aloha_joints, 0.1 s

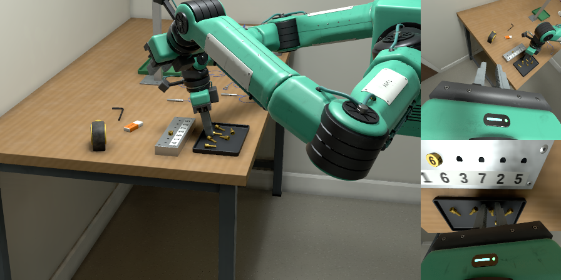R joints 73 16 -81 84 83 -100 -132, 570 -25 819, -22 -7 -97, 33 -94 -1, 19. L joints 74 85 -54 120 -78 57 0, 547 360 1110, 60 -49 -63, -59 -80 5, 22. Torso joints 570. Camera 9 1623 1534, 29 -87 -39, -95 -32 1
[1.295, 1.490, -0.949, 2.092, -1.362, 0.993, 0.002, 0.20, 1.272, 0.284, -1.420, 1.463, 1.450, -1.747, -2.309, 0.17, 0.570]

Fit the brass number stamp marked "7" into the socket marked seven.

[1.295, 1.490, -0.949, 2.092, -1.362, 0.993, 0.001, 0.20, 1.272, 0.284, -1.420, 1.462, 1.450, -1.748, -2.308, 0.00, 0.570]
